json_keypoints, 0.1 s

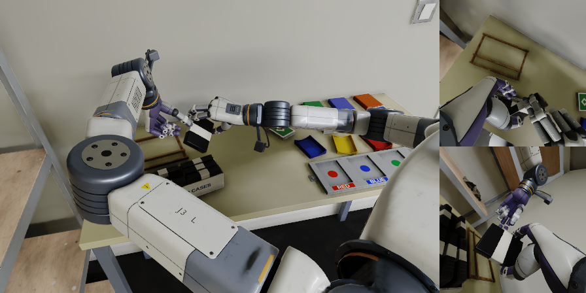R 659 -39 171, 72 23 -65, 40 63 67, 70, tips 14 7 124, 23 94 127, 6 91 125, -11 43 56, -22 42 51. L 667 28 194, -40 -63 -66, -72 -23 65, 46, tips 15 -17 125, 23 -78 126, 6 -77 125, -10 -40 66, -21 -39 59. Base. Camera 69 378 671, 60 -49 -63, -65 -76 -3
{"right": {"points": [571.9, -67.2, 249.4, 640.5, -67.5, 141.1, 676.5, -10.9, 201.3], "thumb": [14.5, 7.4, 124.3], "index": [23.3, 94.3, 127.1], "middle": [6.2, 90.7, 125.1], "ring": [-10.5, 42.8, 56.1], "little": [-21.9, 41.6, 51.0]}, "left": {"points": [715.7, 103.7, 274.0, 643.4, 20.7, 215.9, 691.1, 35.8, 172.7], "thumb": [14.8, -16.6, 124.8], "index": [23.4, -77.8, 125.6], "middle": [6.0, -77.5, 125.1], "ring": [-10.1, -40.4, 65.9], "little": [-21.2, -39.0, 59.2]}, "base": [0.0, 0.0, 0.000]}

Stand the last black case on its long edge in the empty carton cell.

{"right": {"points": [571.1, -66.3, 249.4, 643.2, -62.0, 146.4, 673.1, -14.9, 196.7], "thumb": [15.4, 19.4, 123.4], "index": [23.3, 94.1, 127.1], "middle": [6.3, 79.8, 124.1], "ring": [-9.9, 42.3, 55.9], "little": [-21.0, 40.8, 51.6]}, "left": {"points": [714.7, 102.8, 272.9, 642.5, 20.0, 214.5, 690.3, 35.1, 171.4], "index": [23.4, -77.7, 125.6], "middle": [6.0, -77.6, 125.1], "little": [-20.8, -39.1, 59.4]}}
